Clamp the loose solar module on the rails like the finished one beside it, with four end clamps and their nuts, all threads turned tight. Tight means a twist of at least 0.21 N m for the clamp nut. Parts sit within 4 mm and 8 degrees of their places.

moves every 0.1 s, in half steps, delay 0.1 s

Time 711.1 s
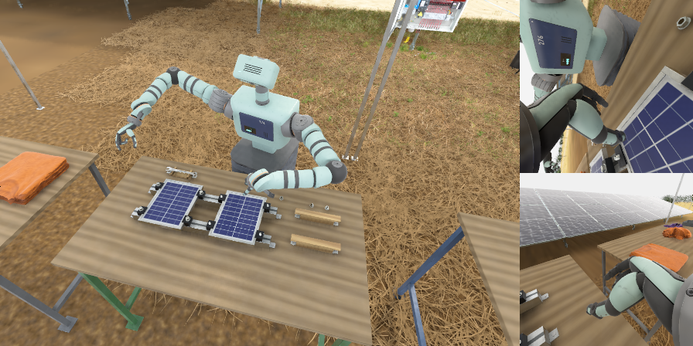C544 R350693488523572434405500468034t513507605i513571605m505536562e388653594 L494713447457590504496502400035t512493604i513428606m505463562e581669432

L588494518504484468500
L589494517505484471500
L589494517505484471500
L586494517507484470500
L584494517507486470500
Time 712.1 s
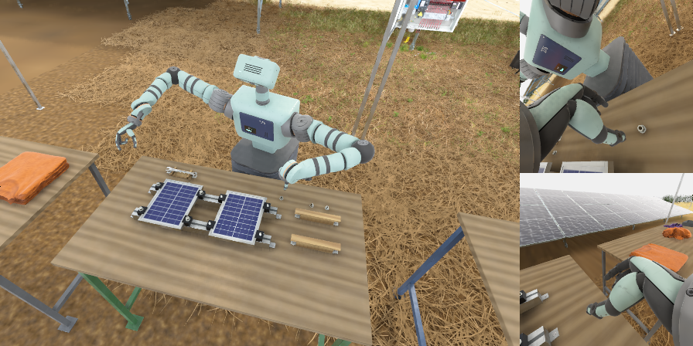C544 R350693488523572434405500468034t513507605i513571605m505536562e388653594 L532712454498600505522505402035t512493604i513428606m505463562e604658446

L502498501501500498500
hold
hold
L503506504500496500500t500494500i500505500
L503518504500488500500t500488500i500510500
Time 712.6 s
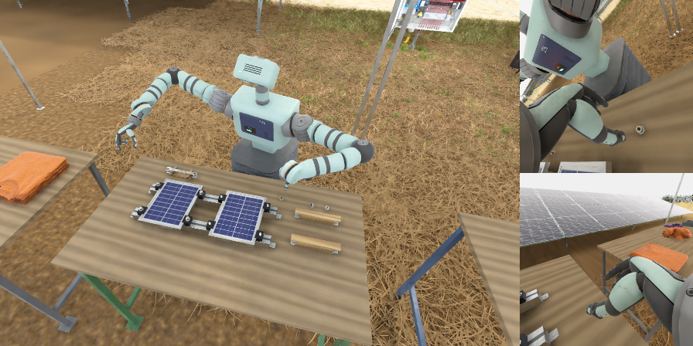C544 R350693488523572434405500468034t513507605i513571605m505536562e388653594 L532713454499600506523506403034t513492604i513429606m505463562e604658446

L502534501500478500500t500488500i500511500
L502548501500470500500t500498500i500502500
L501556503497466501500t501492499i501508499m500500499
L501558503497466501500t500498500i500504500m500501500
L503554504500470500500t500497500m500500501
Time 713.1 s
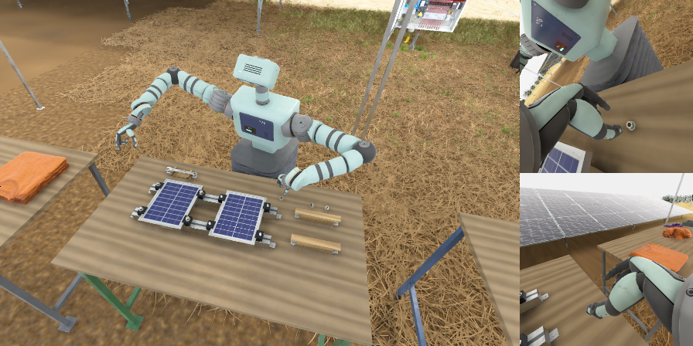C544 R350693488523572434405500468034t513507605i513571605m505536562e388653594 L532725454498600505545505411017t513481604i513440605m505463562e607660449

L503548504500478500500t500495499i500506499m500500499
L501540503497488501500t500499500i500500499m500499500
L501530503i500499500
L501520503500498500500t500502501m500500501
L501512503
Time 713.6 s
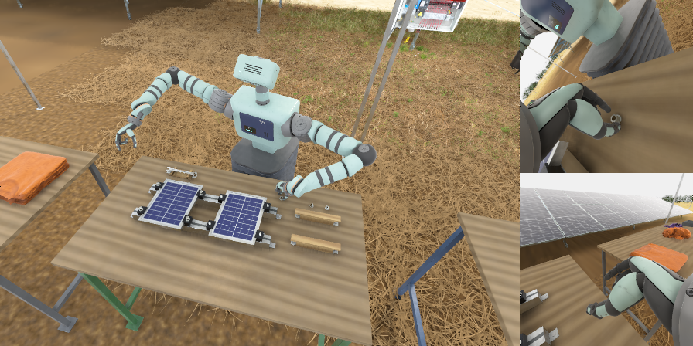C544 R350693488522572434405500468034t513507605i513571605m505536562e388653594 L532736454497600504557505418014t513479604i513442605m505463562e609664449

Lt500501500
hold
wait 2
L500498500499502502500t500497500i500503500
Lt500495500i500505500
Li500505500
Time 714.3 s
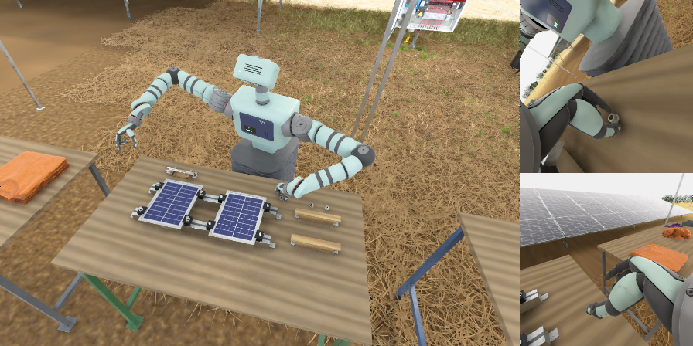C544 R350693488522572434405500468034t513507605i513571605m505536562e388653594 L532738454497600504557505418014t513480604i513442605m505463562e608665449

Lt500496500i500505500
Lt500496500i500505500
Lt500496500i500505500
Lt500496500i501506500
Lt499500500i501503500
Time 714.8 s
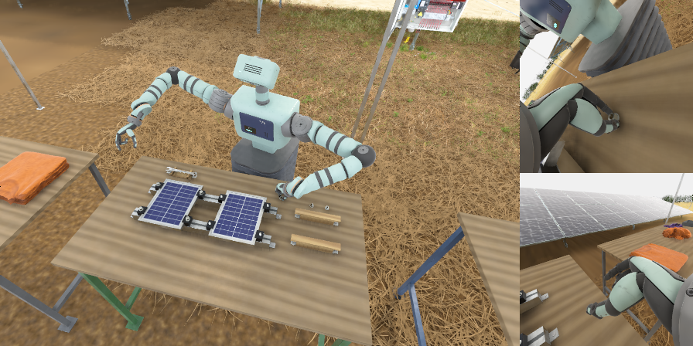C544 R350693488522572434405500468034t513507605i513571605m505536562e388653594 L532738454497600504557505418004t513473605i513450606m505463562e608665449

Lt500496499i501505498m500500499
Lt501491497i501509496m500500497
Lt501488496i501510496
Lm500500497
L502496501i502510497m500500497
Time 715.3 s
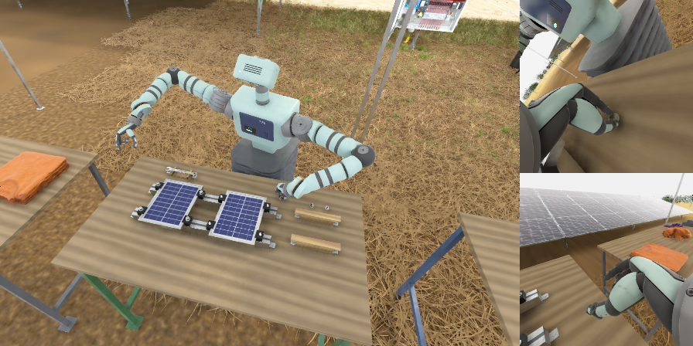C544 R350693488522572434405500468034t513507605i513571605m505536562e388653594 L532738454497600504557505418002t513472604i513452605m505463560e608665449

L502492501
L502484501t502490497i502511496m500500497
L501464503
L499444502
L488426498500498500500m500500498
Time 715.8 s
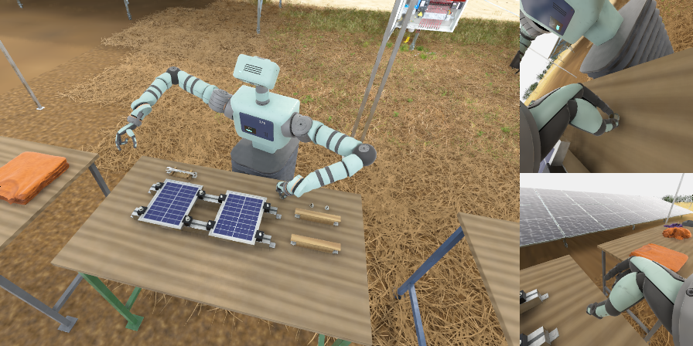C544 R350693488522572434405500468034t513507605i513571605m505536562e388653594 L532734454497600504557505418002t513472604i514451605m505463556e609663450

L472416496502494501500
L451426494502490501500e478488481
L432440488500488500500m500499498e458498464
L417462484500484500500e444508453
L407482483500480500500
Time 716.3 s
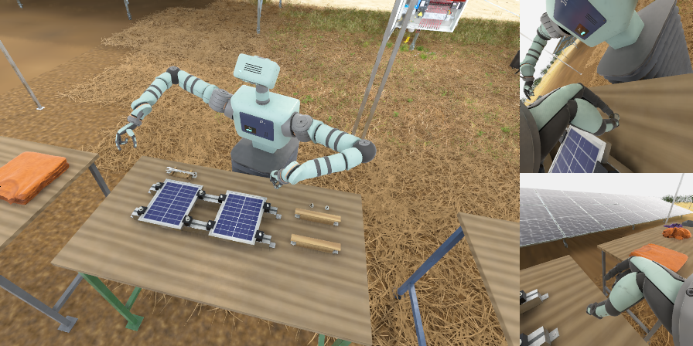C544 R350693488522572434405500468034t513507605i513571605m505536562e388652594 L521715452497600504562505422002t513472604i514452605m505463554e604659447

L402492483499480502500
L401496485501480503500
L401498485501478503500
L399500484499478502500
L400500482499478502500
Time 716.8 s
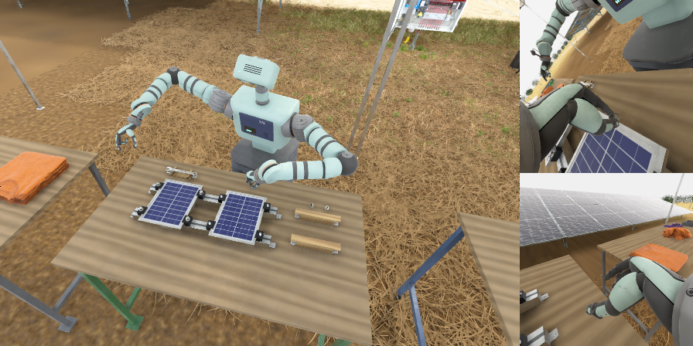C544 R350693488522572434405500468034t513507605i513571605m505536562e388653594 L495713447496600504576506435003t513472604i514452605m505462553e584664434

L400498482499480502500
L404498484499480502500
L413498484499480502500
L436498488498486504500
L460498494496490503500
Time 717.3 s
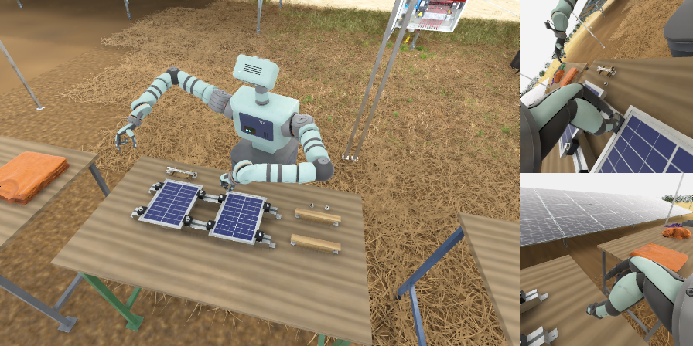C544 R350693488522572434405500468034t513507605i513571605m505536562e388653594 L468713443496600504586505450003t513472604i514452605m505462553e561666428

L483500498
hold
L503498499
hold
hold
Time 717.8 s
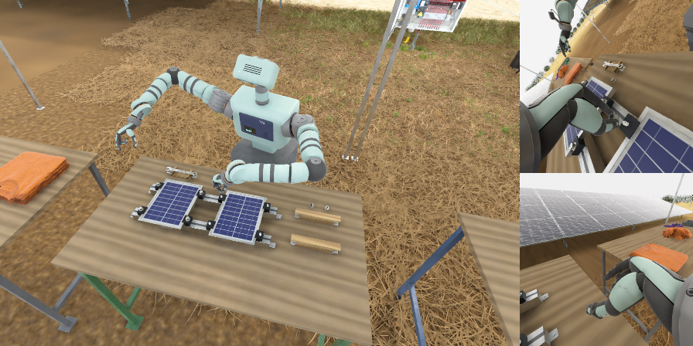C544 R350693488522572434405500468034t513507605i513571605m505536562e388653594 L462713441495600502589505454003t513472604i514452605m505462553e556666428

hold
L504500502
L504502502
L502508501
L502512501502500501500
L504514502
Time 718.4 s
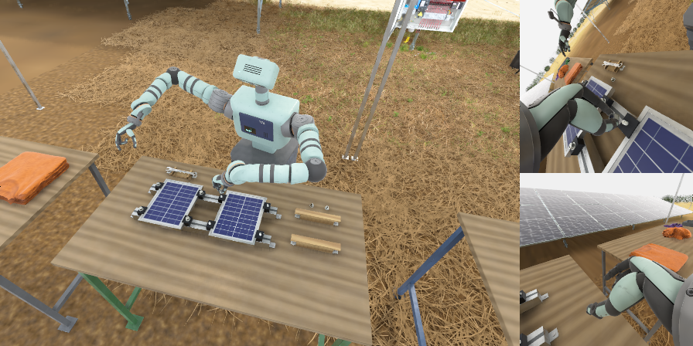C544 R350693488523572434405500468034t513507605i513571605m505536562e388653594 L462714442495600502588505454003t513472604i514452605m505462553e556667428

L504514500
L504510500
L502504501
hold
hold
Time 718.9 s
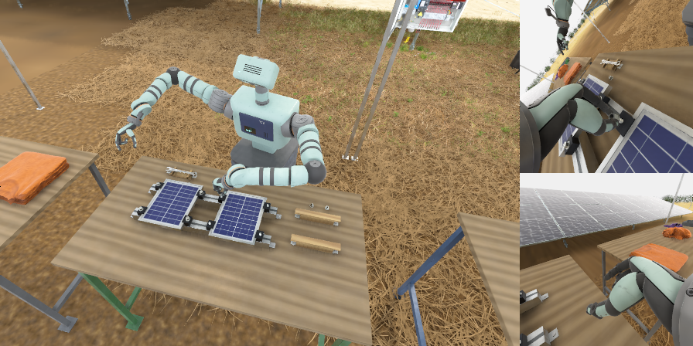C544 R350693488523572434405500468034t513507605i513571605m505536562e388653594 L462718441495600503588506454003t513472604i514452605m505462553e556669428

L504498502
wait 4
L504500502
L504502502
L504504500498498499500
L504504500
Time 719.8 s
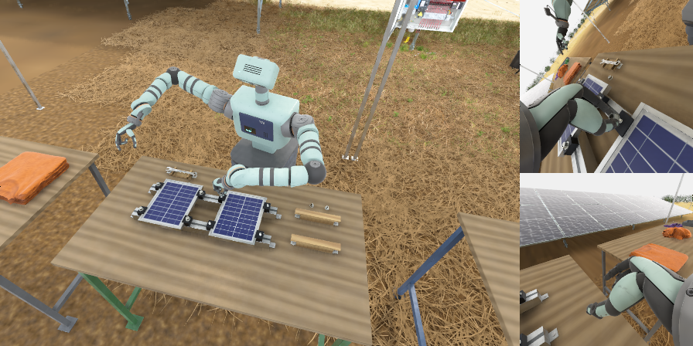C544 R350693488523572434405500468034t513507605i513571605m505536562e388653594 L462719442495600503589506454003t513472604i514452605m505462553e556669428

L504504502500500500500
L502504501
L502502501
hold
hold
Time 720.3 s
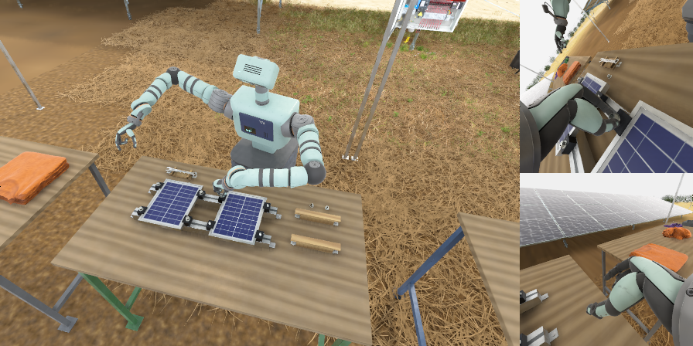C544 R350693488523572434405500468034t513507605i513571605m505536562e388653594 L462720442495600502589505454003t513472604i514452605m505462553e556670428

hold
L504498502t502488496
L504500502i502511496
Li502512496
L504500502500504500500
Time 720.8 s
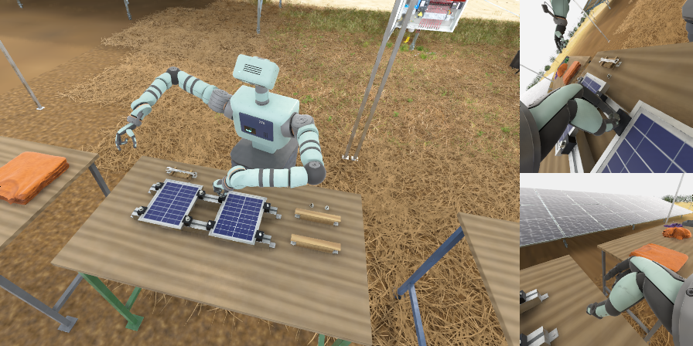C544 R350693488523572434405500468034t513507605i513571605m505536562e388653594 L462721442495600502589505454003t514472604i514451605m505462553e556670428

L504498502500520500500
L504498502500540500500
L504498502500566500500
L502498501500586500500
L502498501499594502500
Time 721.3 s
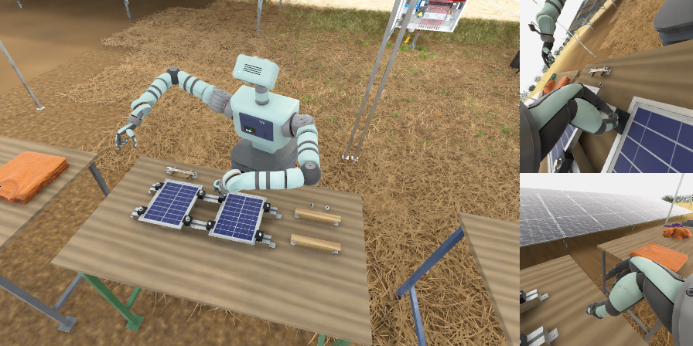C544 R350693488522572434405500468034t513507605i513571605m505536562e388653594 L462721442497600504571505430002t514471604i514451606m505462553e551672428

L504498502499594502500
L505498503500594500500
L505498503498596499500
L503498504497596501500
L503498504500596500500
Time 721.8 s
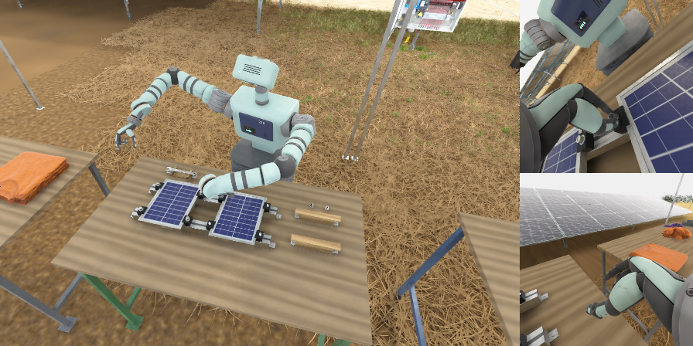C544 R350693488522572434405500468034t513507605i513571605m505536562e388653594 L462721442500600506490506401002t514471604i514451606m505462553e526667434

L505496503500594500500
L505498503499594502500
L505498503497596501500
L505496503498596499500t500490497
L506498501500596500500
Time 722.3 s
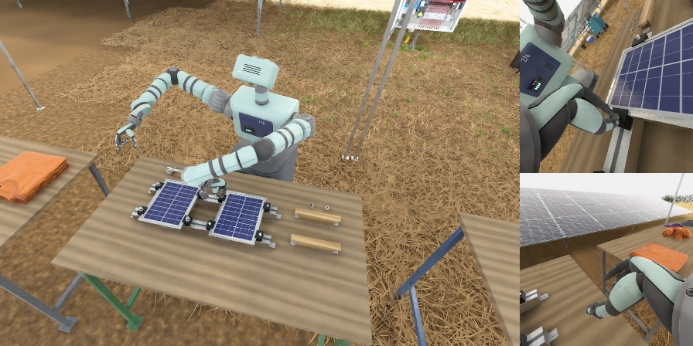C544 R350693488523572434405500468034t513507605i513571605m505536562e388653594 L462721442504600503416505445002t515471604i514451606m505462553e506658448

L506498501500596500500
L506498501500594500500
L504498500500594500500
L504498500500594500500
L504498500499592502500
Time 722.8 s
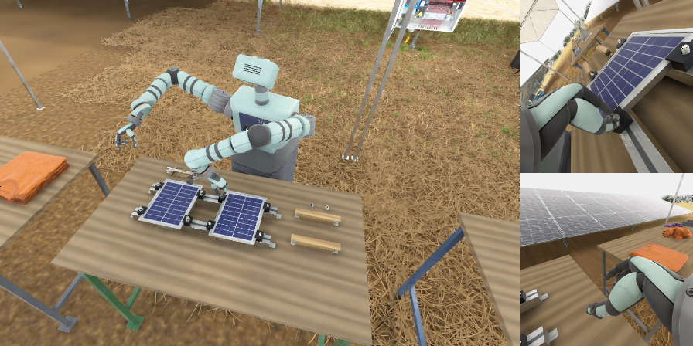C544 R350693488523572434405500468034t513507605i513571605m505536562e388653594 L463721442505600498409506541003t514472604i514452606m505462553e505644453

L504496500499592502500
L504496500500594500500e536470483
L503498499500594500500
L503498499502592501500
L503496499500592500500
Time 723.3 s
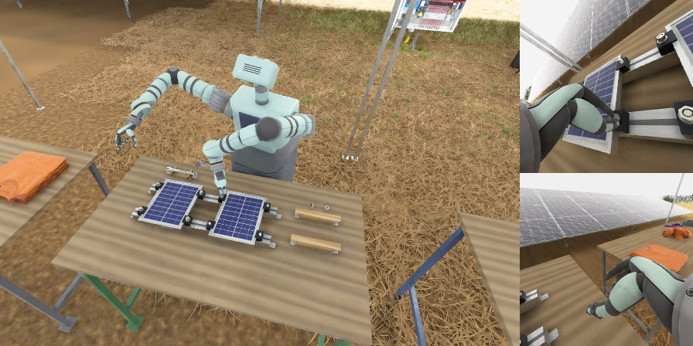C544 R350693488523572434405500468034t513507605i513571605m505536562e388653594 L462721442501600494475506597003t514472604i514452606m505462553e516635449

L503496499500592500500
L503498499502594501500
L503498499502594501500
L503496499500592500500
L503496499500590500500
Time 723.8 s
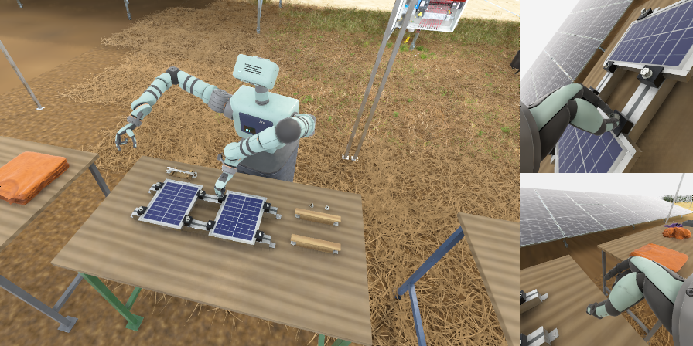C544 R350693488523572434405500468034t513507605i513571605m505536562e388653594 L462721441498600495553505585003t514472604i514452606m505462553e531633442

L503498499502574501500
L503496499501552503500
L503496499501528503500
hold
hold
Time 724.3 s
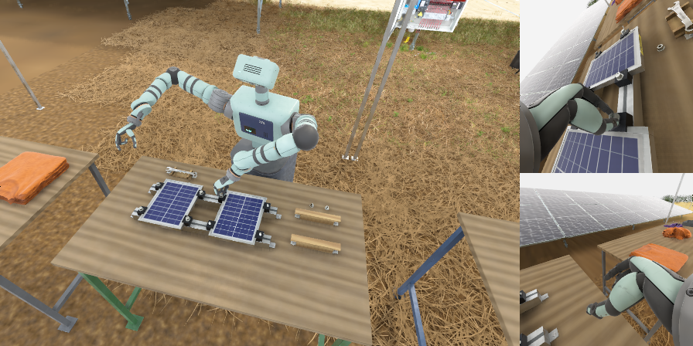C544 R350693488523572434405500468034t513507605i513571605m505536562e388653594 L462721441495600497591506540003t514472604i514451606m505462553e545635437

Lt500492497i501510496
Lt500497499i500503499
L504496502t500501500i500499500
Lt500501500i500499500
Lt500502500i500498500
Lt500503500i500498500
Lt500506500i500493499m500500501
Lt499504500i499495499m500499503
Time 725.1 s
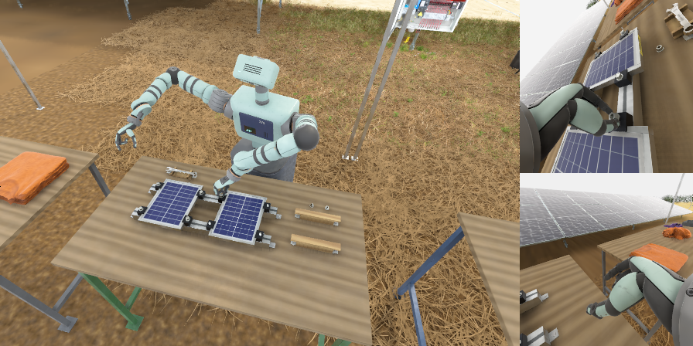C544 R350693488523572434405500468034t513507605i513571605m505536562e388653594 L462721442495600498591506540007t514474604i514448606m505462553e545635437

Lt499502500m500500504
Lt499500500i499499500m500500505
L502496501500498500500t499500500m500501503
L502496501500486500500m500502504
L504496502500468500500m500501504
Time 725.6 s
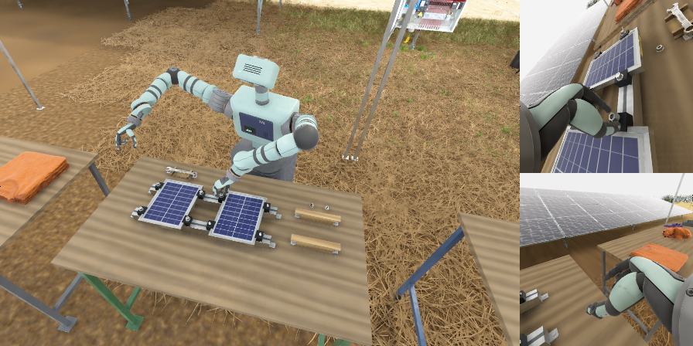C544 R350693488523572434405500468034t513507605i513571605m505536562e388653594 L462721441495600498591506541013t513478604i513443605m505462558e545635437

L504496502500440500500m500501503
L502496501500414500500m500500502
L502496501500402500500
L504498502498398499500
L504498502498398499500
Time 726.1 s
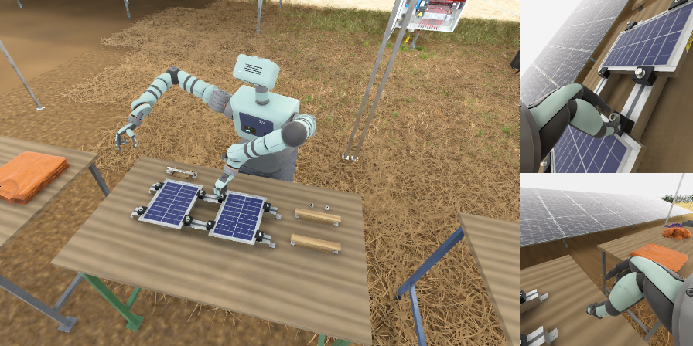C544 R350693488522572434405500468034t513507605i513571605m505536562e388653594 L462721441497600496551505586012t513478604i513443605m505464562e532634441

L503496504500398500500
L503496504500400500500
L504498502498400499500
L504498502499400497500
L501498503500400500500
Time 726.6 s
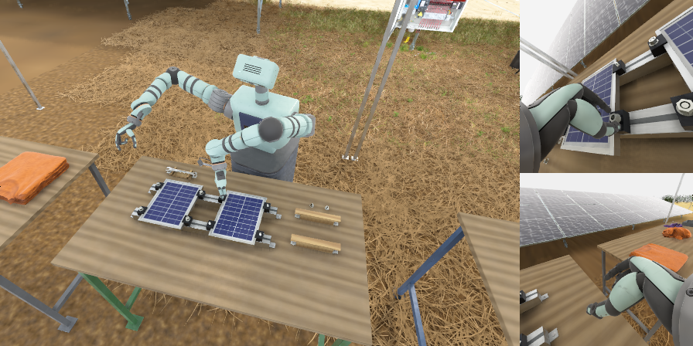C544 R350693488522572434405500468034t513507605i513571605m505536562e388653594 L463721441502600495459505591012t513478604i513443605m505464562e513637450

L501498503500400500500
L502498501500400500500
L503498499500402500500
L504496500500402500500
L504496502500402500500
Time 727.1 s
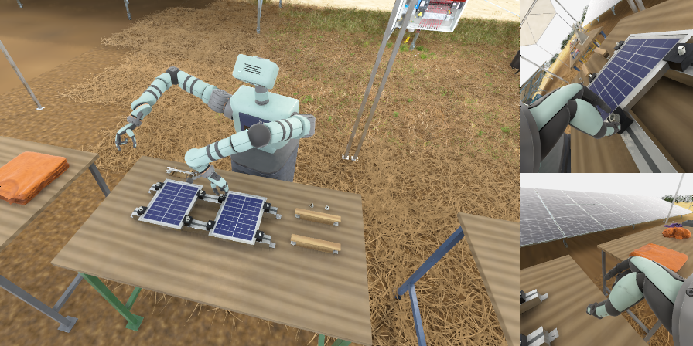C544 R350693488522572434405500468034t513507605i513571605m505536562e388653594 L462721442505600499402505518012t513478604i513443605m505464562e503648453

L502498501500402500500
L503498499500402500500
L504498500500400500500
L504498500500400500500
L504498500499400502500e576544441
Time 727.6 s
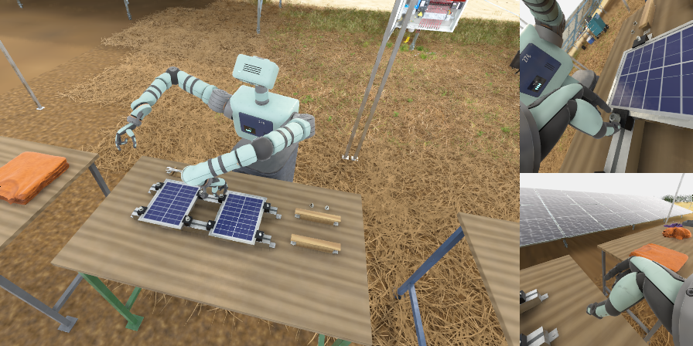C544 R350693488523572434405500468034t513507605i513571605m505536562e388653594 L462720442504600504428506431012t513478604i513443605m505464562e508659446

L506498501499400502500
L506498501500400500500
L504498500500400500500
L502496501499400502500
L502496501500400504500
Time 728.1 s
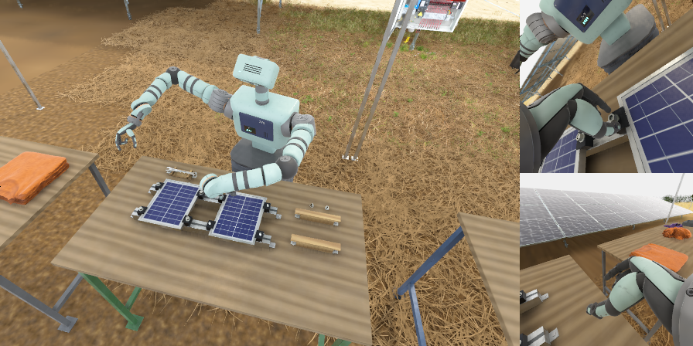C544 R350693488523572434405500468034t513507605i513571605m505536562e388652594 L462721442501600505515505401012t513478604i513443605m505464562e533669432

L502496501500404504500
L504496502501426503500
L503496504501452503500
L501496503499476502500
L501498503
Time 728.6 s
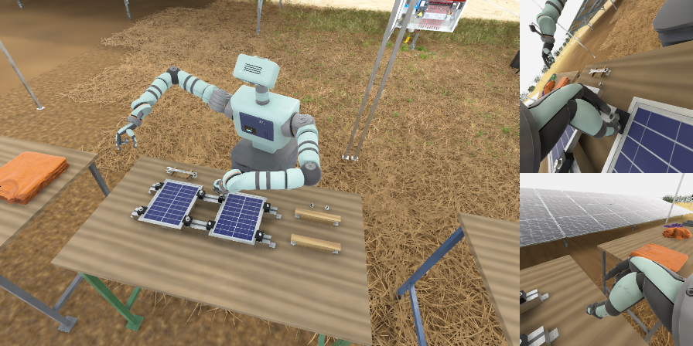C544 R350693488523572434405500468034t513507605i513571605m505536562e388652594 L462720441496600504579505438012t513478604i513443605m505464562e553672428

hold
hold
hold
L504498502500494500500t500496500i500505500
L502500501500490500500
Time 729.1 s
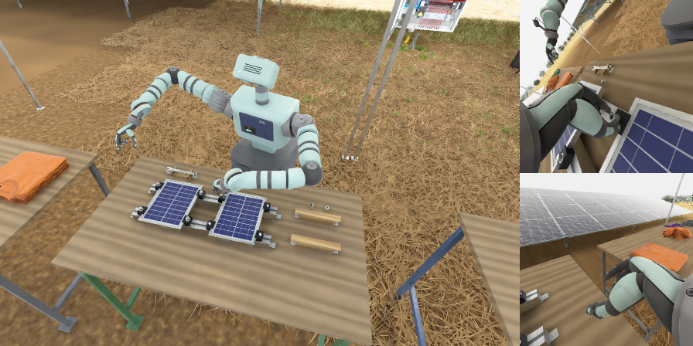C544 R350693488523572434405500468034t513507605i513571605m505536562e388652594 L462721442496600503581505442011t513477604i513444605m505464562e554672428

L502500501499492502500t499496500i500505500
Lt500496500i501505500
Lt500496500i501505500
Lt500496500i501505500
Lt500498499i500503499
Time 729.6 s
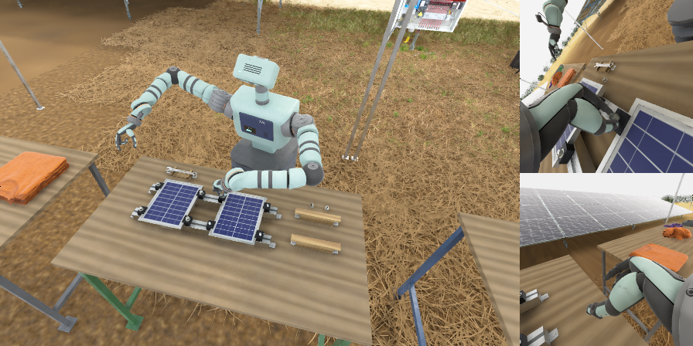C544 R350693488523572434405500468034t513507605i513571605m505536562e388652594 L462721442495600503583506445003t513473605i513450606m505464562e555672428

Lt501492498i501508497m500500498
Lt501487495i502513494m500500497
Lt501486495i502514494
Lt501485495i502514495m500500497
Lm500500497
L504496502500504500500
L502496501500520500500m500500497
L502496501500540500500
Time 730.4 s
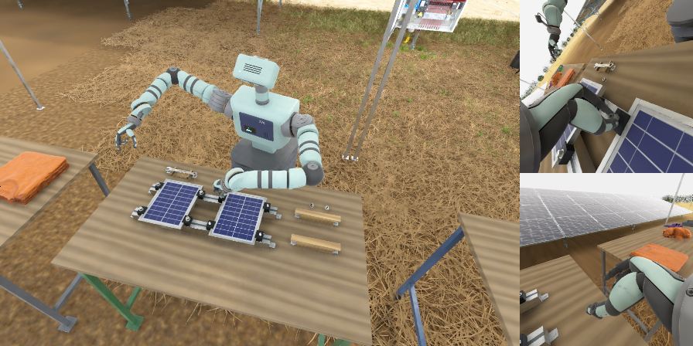C544 R350693488523572434405500468034t513507605i513571605m505536562e388652594 L462721442495600503583506444001t513471604i513451605m506463557e555672428

L502498501500564500500
L502498501500584500500i503515494m500500498
L502496501500592500500
L501498503500594500500
L503498504500594500500t501487495m500499499
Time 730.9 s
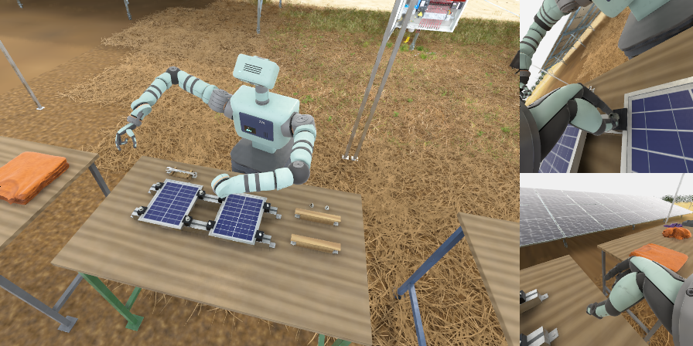C544 R350693488522572434405500468034t513507605i513571605m505536562e388652594 L462721442498600505534506406001t513471604i514451606m506463554e539671430

L504496502497594501500
L504498502497594501500
L503498504498594499500
L504496502498594499500
L504496502497596501500
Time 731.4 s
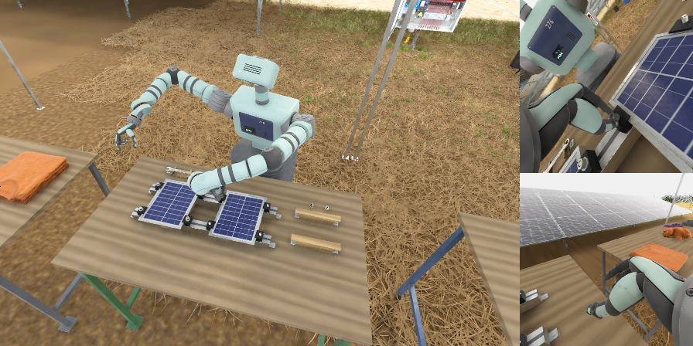C544 R350693488522572434405500468034t513507605i513571605m505536562e388652594 L462721442503600506449506414002t513471604i515451605m506462553e514663441

L505498503497596501500
L505498503497594501500
L504498500498594499500
L504498500498596499500
L504498500500596500500t502486495m500500499
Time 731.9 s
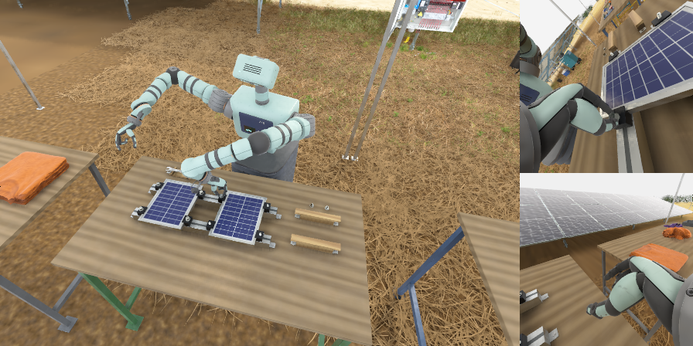C544 R350693488523572434405500468034t513507605i513571605m505536562e388652594 L462721442506600501400506494002t513471604i515451605m506462553e503651453

L504496500500596500500
L504496500499594502500
L504498500499592502500
L504498500500592500500e531472485
L504496500500592500500
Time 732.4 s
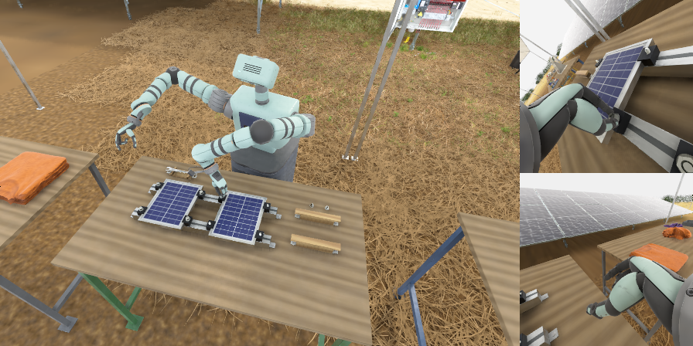C544 R350693488523572434405500468034t513507605i513571605m505536562e388652594 L462721442504600496427506569002t513471604i515451605m506462552e507641453

L503498499500592500500
L503498499502592501500
L503496499502592501500
L503496499499592502500
L503498499499592502500
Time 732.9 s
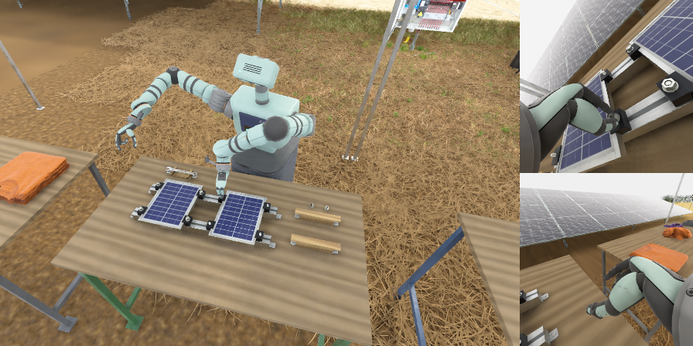C544 R350693488523572434405500468034t513507605i513571605m505536562e388652594 L462721442500600494516506599002t513471604i515451605m506462552e524633445

L503498499502592501500
L502496501502592501500
L502498501502590501500
L503498499502574501500
L502496501502552501500
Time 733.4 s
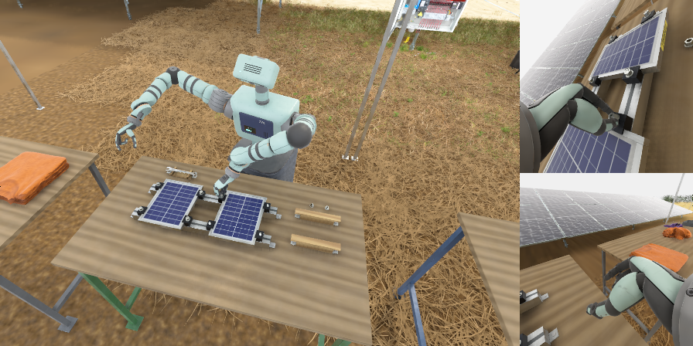C544 R350693488523572434405500468034t513507605i513571605m505536562e388652594 L462721441496600497585505552002t513471604i515451605m506462552e543635437

L502496501499526502500
L502496501499508502500
hold
hold
Lt502489497i501511496
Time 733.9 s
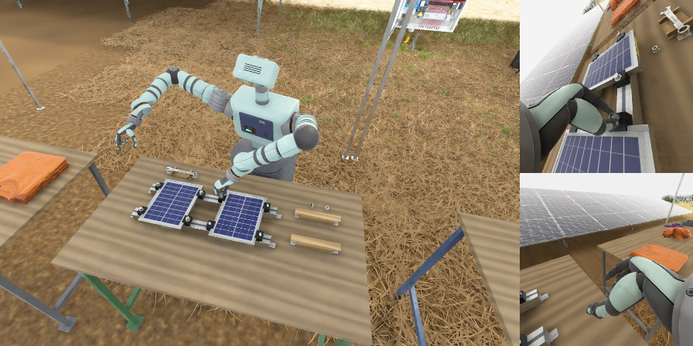C544 R350693488523572434405500468034t513507605i513571605m505536562e388652594 L462721442495600497593506536003t514472604i514450606m506462552e545635437

L504496502t501496499i500504499
Lt500501500i500499500
Lt500501500i500499500
Lt500502500i500498500
Lt500502500i500498500
Lt500505500i500495500m500500502
Lt499504500i499495500m500501505
Lm500502506
Lm500501506
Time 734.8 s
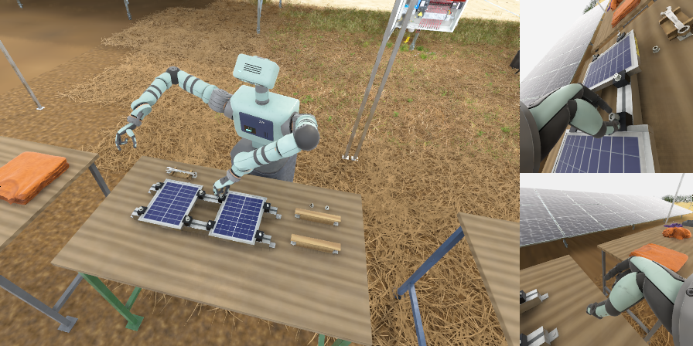C544 R350693488523572434405500468034t513507605i513571605m505536562e388652594 L462721442495600497593506536011t513477604i514444606m506463555e545635437

L502496501500498500500m500500505
L502496501500486500500m500500502
L504496502500468500500m500500502
L504496502500440500500
L501496503500414500500
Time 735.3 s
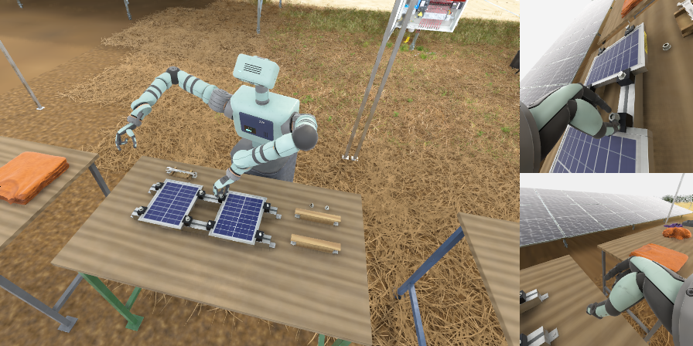C544 R350693488523572434405500468034t513507605i513571605m505536562e388652594 L462721441495600497585505552012t513478604i513443606m506464561e544635437

L501496503500402500500m499499501e414488533
L501498503500400500500
L504498502498398499500
L504496502498398499500
L503496504500398500500
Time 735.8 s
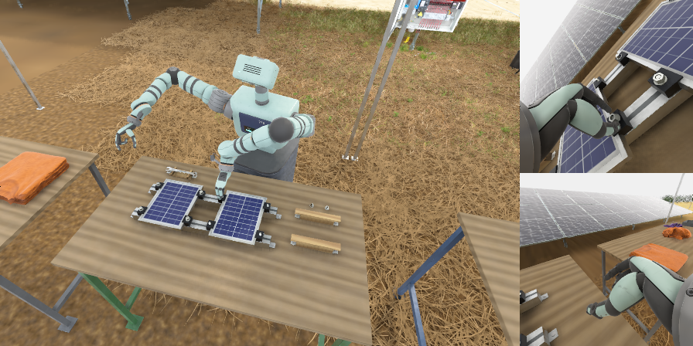C544 R350693488523572434405500468034t513507605i513571605m505536562e388653594 L462721442500600495500505600012t513478604i513443606m505463562e520634447

L503498504500400500500
L502498501500400500500
L502498501500400500500
L502498501501400498500
L502498501501402498500
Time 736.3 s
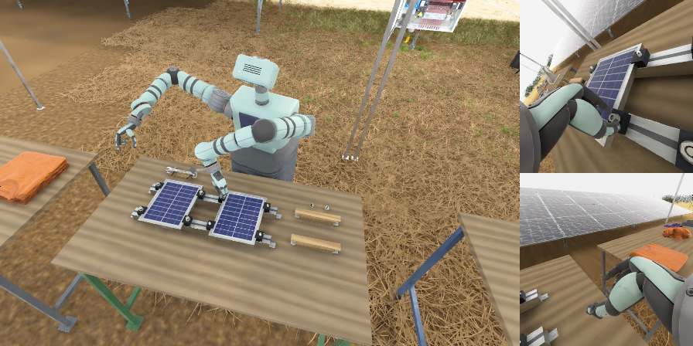C544 R350693488522572434405500468034t513507605i513571605m505536562e388653594 L462721442504600497418505557012t513478604i513443606m505463562e506643453

L502496501500402500500
L502496501500402500500
L502498501500402500500
L503498499500402500500e508552477
L504498500500402500500
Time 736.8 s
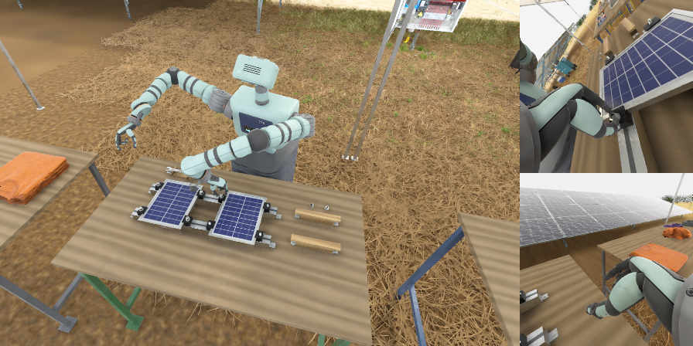C544 R350693488523572434405500468034t513507605i513571605m505536562e388653594 L462721442505600502403505476012t513478604i513443606m505463562e502652453

L505498498500400500500
L505498498500400500500
L506498501500400500500
L506498501500400500500
L504498500500400500500
